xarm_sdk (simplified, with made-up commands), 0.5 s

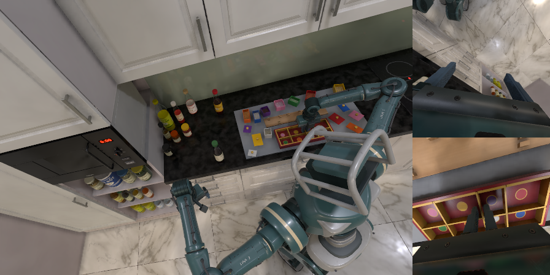R 350 -293 40, 0 0 -100, -47 -89 0, 14. L 336 421 205, 0 0 -100, 0 100 0, 110. Base. Camera -18 378 1118, 55 -17 -82, -57 -80 -21
right.set_servo_cartesian([349.5, -293.0, 40.0, 180.0, 0.3, -27.7])
right.set_gripper_position(110)
left.set_servo_cartesian([335.9, 420.7, 204.5, -180.0, 0.0, -180.0])
left.set_gripper_position(850)
base.move(0.0, 0.0, 0.0)

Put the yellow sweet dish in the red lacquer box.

right.set_servo_cartesian([354.7, -332.3, 82.0, 180.0, 0.2, -43.8])
left.set_servo_cartesian([336.0, 420.8, 204.5, -180.0, 0.0, -180.0])
